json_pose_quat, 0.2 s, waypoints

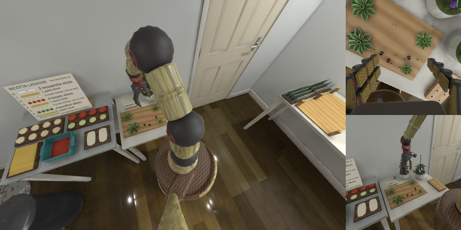R 501 -219 244, 0 -1 -100, -11 -99 1, 98. Base. Camera 12 132 959, 27 -43 -86, -84 -54 0
{"arm": {"position": [0.501, -0.219, 0.244], "rotation": [0.004, 0.999, -0.054, 0.000], "gripper": 0.098}, "base": [0.000, 0.000, 0.000]}

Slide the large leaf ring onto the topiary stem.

{"arm": {"position": [0.509, -0.176, 0.210], "rotation": [0.001, 0.998, -0.055, 0.000]}}
